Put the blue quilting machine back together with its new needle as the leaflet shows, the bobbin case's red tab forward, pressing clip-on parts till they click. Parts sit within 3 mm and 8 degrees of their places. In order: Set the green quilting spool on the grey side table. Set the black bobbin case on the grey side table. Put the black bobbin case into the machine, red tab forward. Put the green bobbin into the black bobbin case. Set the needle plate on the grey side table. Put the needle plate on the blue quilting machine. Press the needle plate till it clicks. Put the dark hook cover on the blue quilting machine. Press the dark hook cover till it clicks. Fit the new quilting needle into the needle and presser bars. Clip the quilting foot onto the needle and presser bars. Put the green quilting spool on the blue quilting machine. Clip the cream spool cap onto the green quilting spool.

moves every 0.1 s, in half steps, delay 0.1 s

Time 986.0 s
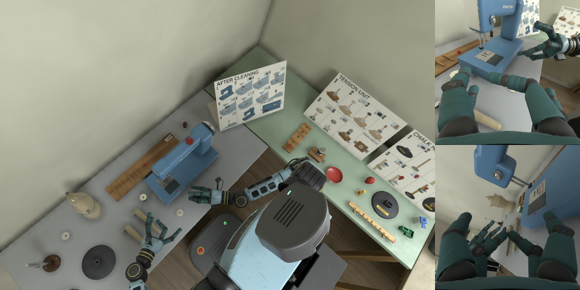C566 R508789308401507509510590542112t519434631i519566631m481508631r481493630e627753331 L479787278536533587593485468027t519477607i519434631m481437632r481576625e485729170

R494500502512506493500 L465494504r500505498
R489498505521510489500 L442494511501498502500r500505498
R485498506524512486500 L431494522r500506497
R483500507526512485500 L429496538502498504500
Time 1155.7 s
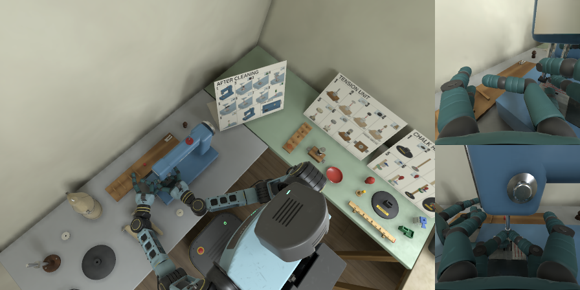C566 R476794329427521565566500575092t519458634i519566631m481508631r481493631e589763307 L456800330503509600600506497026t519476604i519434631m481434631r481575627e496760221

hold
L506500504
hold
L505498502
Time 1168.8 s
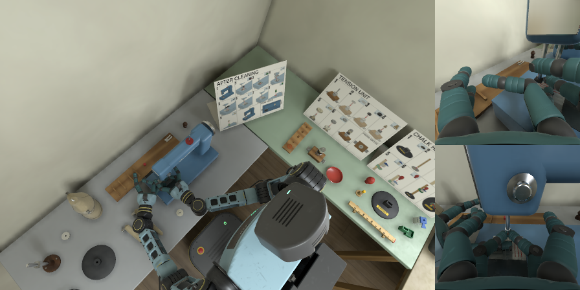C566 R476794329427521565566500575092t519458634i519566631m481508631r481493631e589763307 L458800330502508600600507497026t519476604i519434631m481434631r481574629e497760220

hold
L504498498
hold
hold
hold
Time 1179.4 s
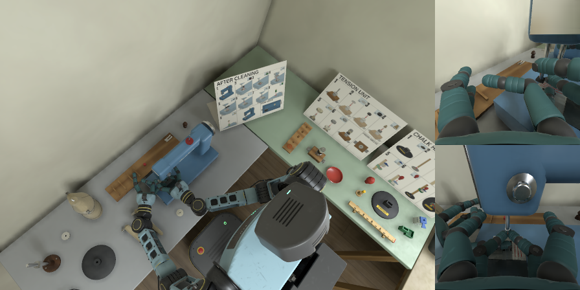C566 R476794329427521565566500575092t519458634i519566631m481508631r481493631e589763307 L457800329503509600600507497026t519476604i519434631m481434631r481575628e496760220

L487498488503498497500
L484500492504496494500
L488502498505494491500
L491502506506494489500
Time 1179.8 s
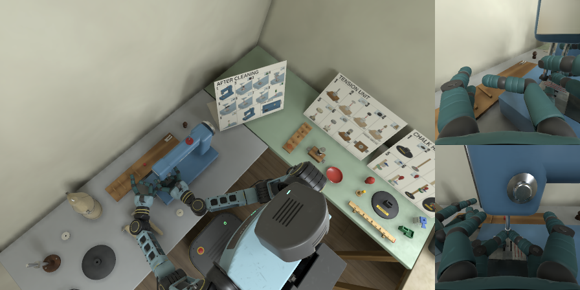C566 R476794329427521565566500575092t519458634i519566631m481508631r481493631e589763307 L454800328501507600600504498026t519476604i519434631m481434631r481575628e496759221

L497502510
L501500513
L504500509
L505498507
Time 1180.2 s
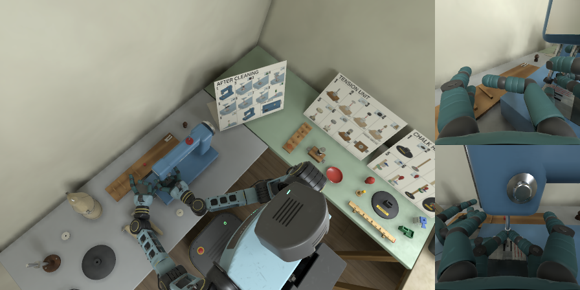C566 R476794329427521565566500575092t519458634i519566631m481508631r481493631e589763307 L454801329500505600600500500026t519476604i519434631m481434631r481575628e496759223

hold
hold
hold
hold
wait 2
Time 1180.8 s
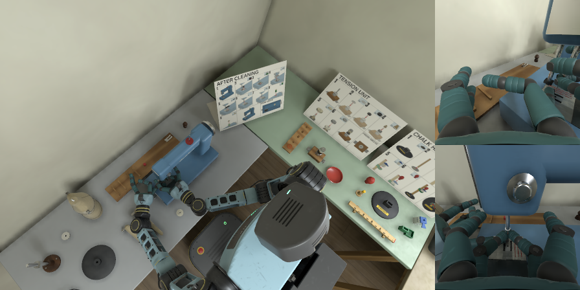C566 R476794329427521565566500575092t519458634i519566631m481508631r481493631e589763307 L454801330500505600600500500026t519476604i519434631m481434631r481575628e496759224

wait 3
L504500500
L506500500
hold
L506498500
L506498498
L507498497
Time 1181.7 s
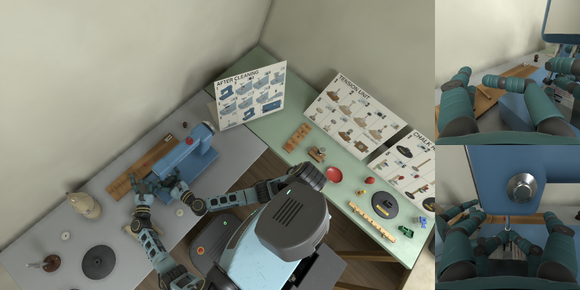C566 R476794329427521565566500575092t519458634i519566631m481508631r481493631e589763307 L454801330500505600600500500026t519476604i519434631m481434631r481575628e497759224

hold
L507498495
hold
L505498496
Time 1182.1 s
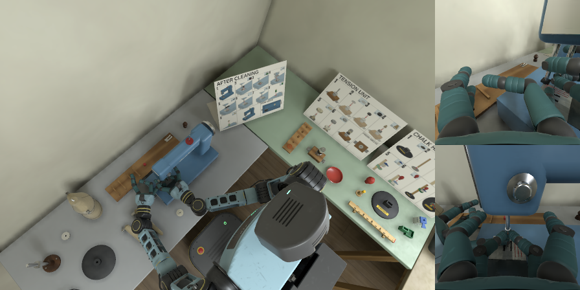C566 R476794329427521565566500575092t519458634i519566631m481508631r481493631e589763307 L455801329500505600600500500026t519476604i519434631m481434631r481575628e497760223

hold
hold
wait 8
L503498501
L503496501
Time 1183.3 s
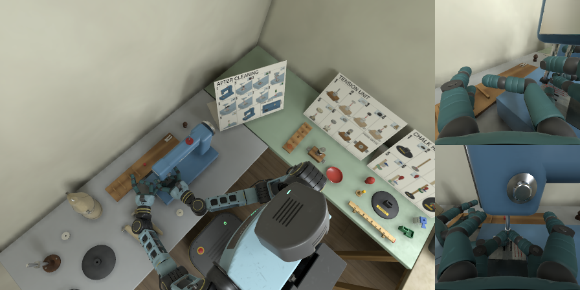C566 R476794329427521565566500575092t519458634i519566631m481508631r481493631e589763307 L455801329500505600600500500026t519476604i519434631m481434631r481575628e497760222

hold
hold
hold
hold
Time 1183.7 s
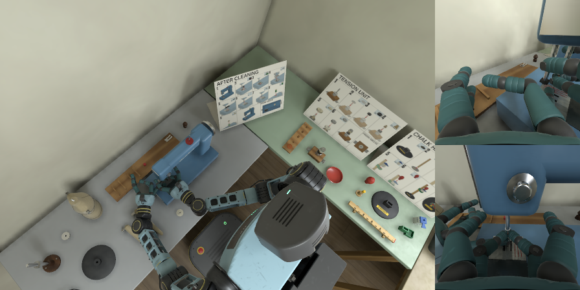C566 R476794329427521565566500575092t519458634i519566631m481508631r481493631e589763307 L455800329500505600600500500026t519476604i519434631m481434631r481575628e497760222

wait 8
L503498497
hold
hold
L501498497
L501496497499500498500
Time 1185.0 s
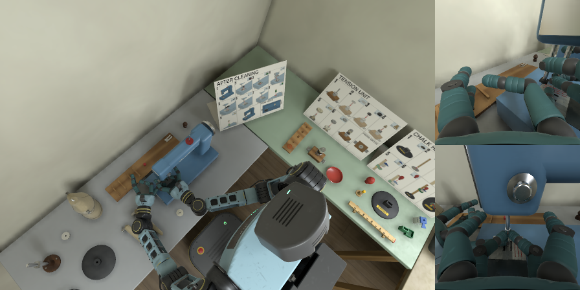C566 R476794329427521565566500575092t519458634i519566631m481508631r481493631e589763307 L455800329500505600600500500026t519476604i519434631m481434631r481575628e497760222

hold
hold
L502496499501500497500
hold
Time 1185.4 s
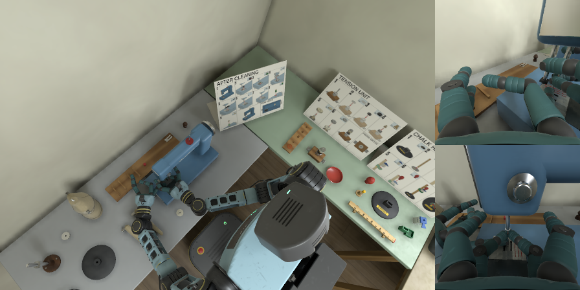C566 R476794329427521565566500575092t519458634i519566631m481508631r481493631e589763307 L455800329499505600600500501026t519476604i519434631m481434631r481575629e497760221

hold
hold
hold
hold
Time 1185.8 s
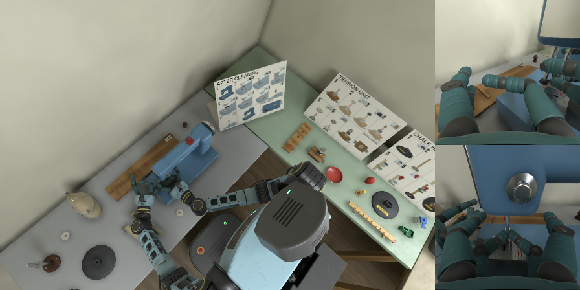C566 R476794329427521565566500575092t519458634i519566631m481508631r481493631e589763307 L455800329500505600600499501026t519476604i519434631m481434631r481575628e497760222

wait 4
L504500500
L504502500499500503500
hold
L502502499
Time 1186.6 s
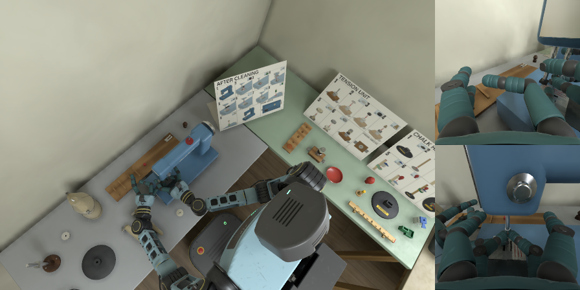C566 R476794329427521565566500575092t519458634i519566631m481508631r481493631e589763307 L455800329500505600600499500026t519476604i519434631m481434631r481575628e497760222

L502502499501500502500
hold
L501500502
R502498499 L499498503
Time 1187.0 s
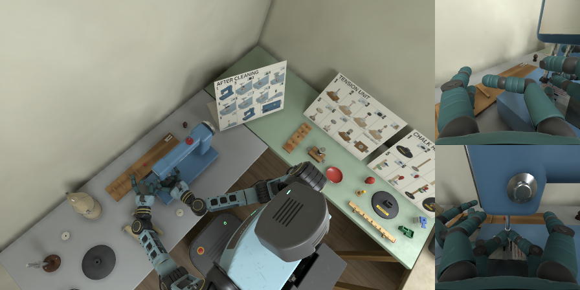C566 R476794329427521565566500575092t519458634i519566631m481508631r481493631e589763307 L455801329500505600600500500026t519476604i519434631m481434631r481575628e497760222

L495498504
R501498497 L495498504
L498498505
hold
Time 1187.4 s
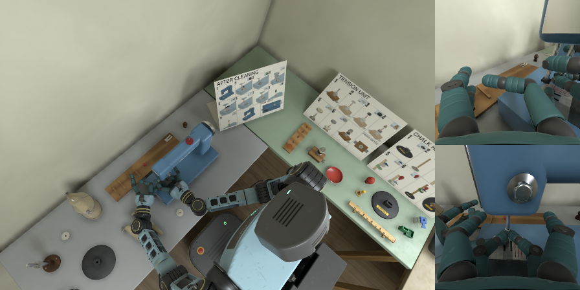C566 R476794329427521565566500575092t519458634i519566631m481508631r481493631e589763307 L454801329500505600600500500026t519476604i519434631m481434631r481575628e497759224

hold
hold
hold
hold
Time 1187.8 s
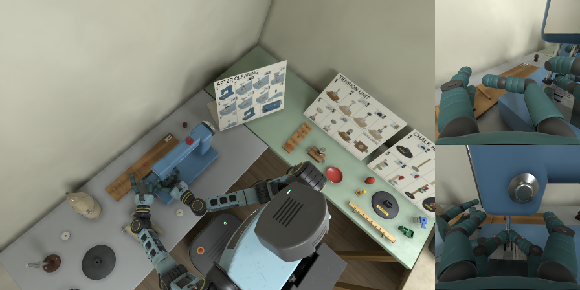C566 R476794329427521565566500575092t519458634i519566631m481508631r481493631e589763307 L454801330500505600600500500026t519476604i519434631m481434631r481575628e497759224

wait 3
L504498498
hold
L505498496
L505498496
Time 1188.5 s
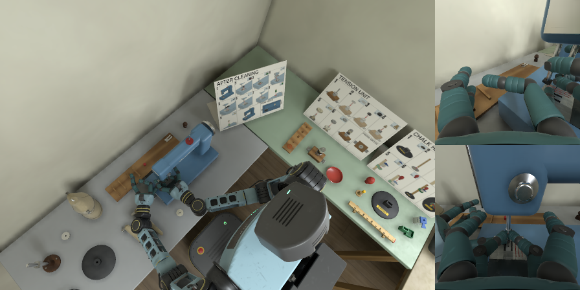C566 R476794329427521565566500575092t519458634i519566631m481508631r481493631e589763307 L454801330500505600600500500026t519476604i519434631m481434631r481575628e497760223

L505498496
L505498496
hold
hold
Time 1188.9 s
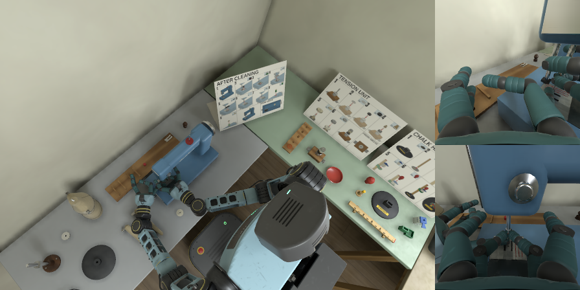C566 R476794329427521565566500575092t519458634i519566631m481508631r481493631e589763307 L455801329500505600600500500026t519476604i519434631m481434631r481575628e497760223

L504496498
hold
hold
L502496499501500497500
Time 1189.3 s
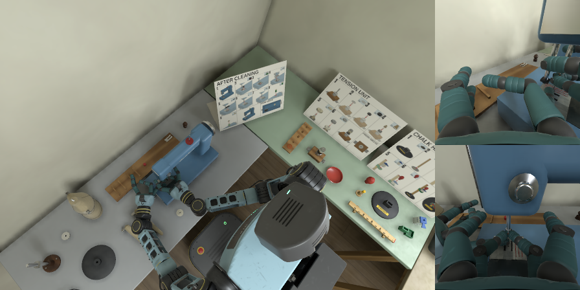C566 R476794329427521565566500575092t519458634i519566631m481508631r481493631e589763307 L455801329500505600600500500026t519476604i519434631m481434631r481575628e497760222

hold
hold
hold
hold
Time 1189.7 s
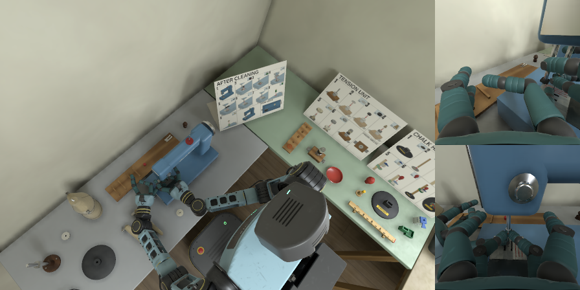C566 R476794329427521565566500575092t519458634i519566631m481508631r481493631e589763307 L455801329500504600600499501026t519476604i519434631m481434631r481575628e497760222

L504498500
L504498500500500500500
hold
hold
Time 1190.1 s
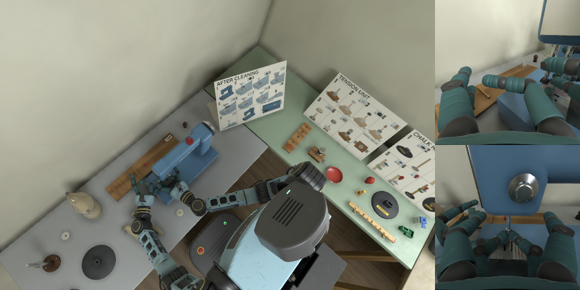C566 R476794329427521565566500575092t519458634i519566631m481508631r481493631e589763307 L455801329500504600600500500026t519476604i519434631m481434631r481575629e498760222

L502496499
L502496499501500497500
hold
L502494499502500495500
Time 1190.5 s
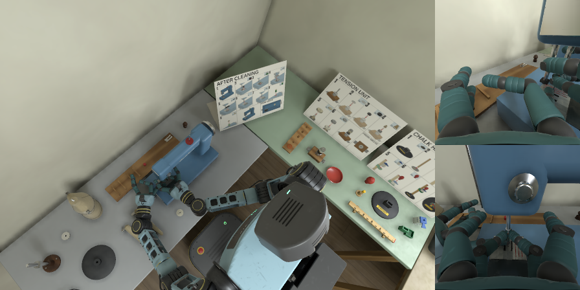C566 R476794329427521565566500575092t519458634i519566631m481508631r481493631e589763307 L455800329500504600600500500026t519476604i519434631m481434631r481574629e498760222

hold
hold
hold
L504494498
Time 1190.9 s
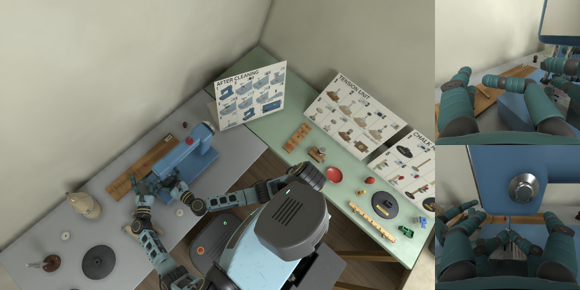C566 R476794329427521565566500575092t519458634i519566631m481508631r481493631e589763307 L455800329500504600600499500026t519476604i519434631m481434631r481574629e498760222

hold
hold
hold
Lr500501500
hold
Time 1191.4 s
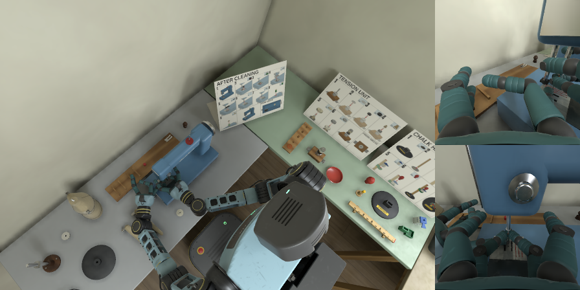C566 R476794329427521565566500575092t519458634i519566631m481508631r481493631e589763307 L455800329500504600600500500026t519476604i519434631m481434631r481574629e498760222

L504496498498500496500
L504498498499500498500
hold
L504498500499500498500
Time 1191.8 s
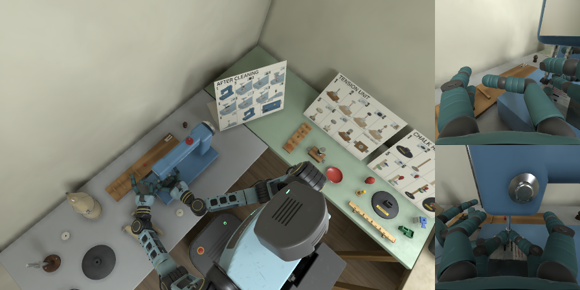C566 R476794329427521565566500575092t519458634i519566631m481508631r481493631e589763307 L455800329500504600600500500026t519476604i519434631m481434631r481573629e498760222

L504498500500500500500
L504496500
L506496498501500502500
R504498498 L506496498501500502500
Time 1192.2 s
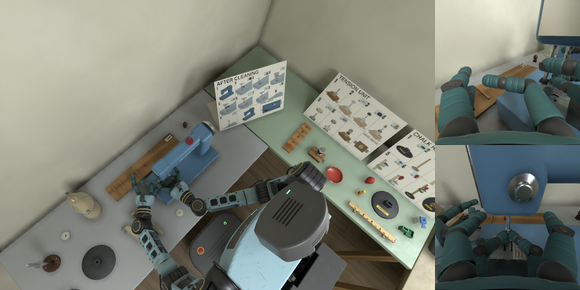C566 R476794329427521565566500575092t519458634i519566631m481508631r481494631e589763307 L455800329500504600600501500026t519476604i519434631m481434631r481573629e498760222

L506496498501500502500
Lr500501500
hold
hold
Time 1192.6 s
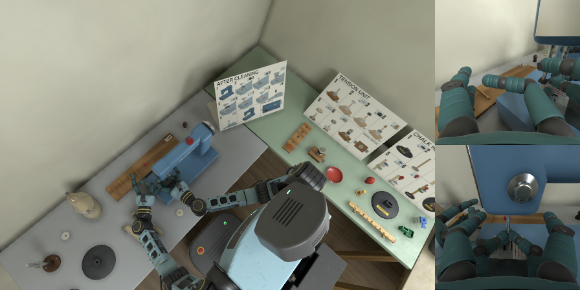C566 R476794329427521565566500575092t519458634i519566631m481508631r481494631e589763307 L456800329500504600600503500026t519476604i519434631m481434631r481574629e498760222

hold
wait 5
L502496499501500497500
hold
L502494499502500495500
